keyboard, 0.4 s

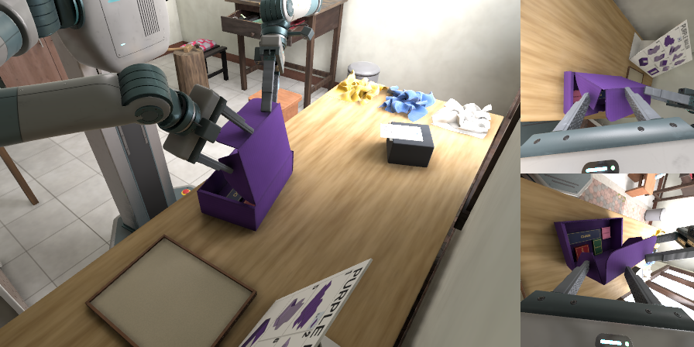R -66 410 586, 44 75 50, 49 -67 56, 85. L 6 410 741, -10 74 -66, -12 -67 -73, 84. Base. Camera 617, -2 63 77, 100 4 0

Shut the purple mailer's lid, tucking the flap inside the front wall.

R> a33 f32 w16 q16 x1 L> a32 f31 w17 e16 x1
